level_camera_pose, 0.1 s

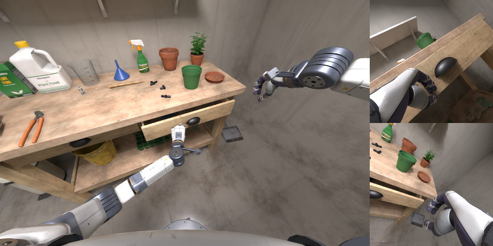R 310 295 438, -1 98 21, -3 -21 98, 22, tips 15 28 124, 24 65 125, 6 65 125, -10 40 66, -22 40 59. L -19 596 496, 1 70 72, -1 72 -70, 6, tips 15 -36 124, 23 -58 125, 7 -57 125, -10 -40 66, -22 -39 59. Base. Camera 607, 0 73 69, 100 0 0
R578574359499598521497479598022t500500500i500500500m500500500r500500500l500500500 L495649374501570572499572430006t500500500i500500500m500500500r500500500l500500500 B500500500

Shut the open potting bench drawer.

R577574360499598521497479598022i500500501 L490650385497568573503573432008m500497501
